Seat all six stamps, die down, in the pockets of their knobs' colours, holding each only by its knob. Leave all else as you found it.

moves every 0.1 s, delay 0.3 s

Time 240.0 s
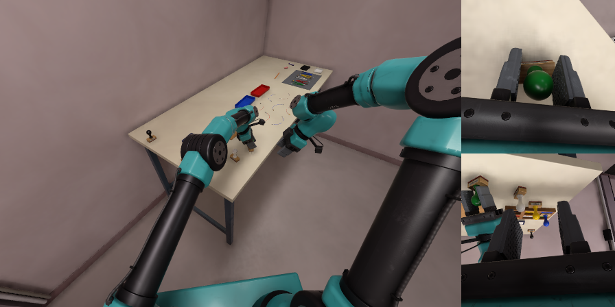C546 R549628385452587508484500401043 L527662432550586498496500400032

L499499500
L497493500
L493486499
L482479495500502500500
L469474492500505500500
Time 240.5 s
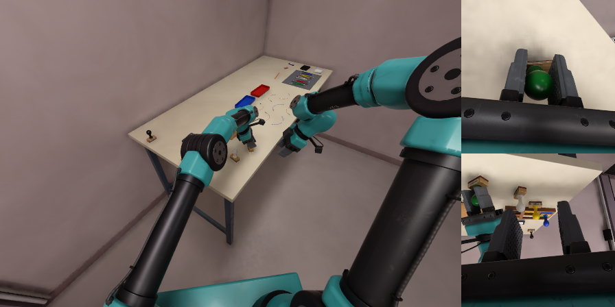C546 R549628385452587508484500401043 L527661432550586498496500400026

L459474489499510500500
L454478487499514500500
L451483486500515500500
L450484486500515500500
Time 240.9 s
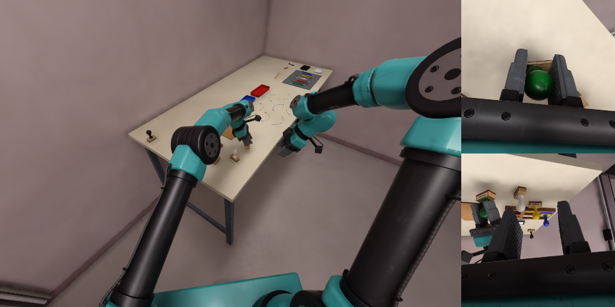C546 R549628385452587508484500401043 L519653430550586497492501400026

L449486486499516501500
L450487486499516501500
L450487486500515500500
L449488487500515500500
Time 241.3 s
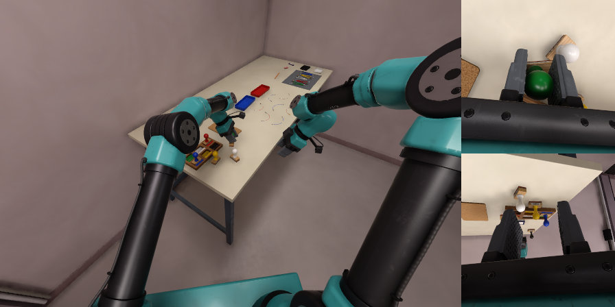C546 R549628385452587508484500401043 L498645424549586486471501404026

L448491487499515500500
L448495486499516500500
L449502486500516500500
L451511487500515501500
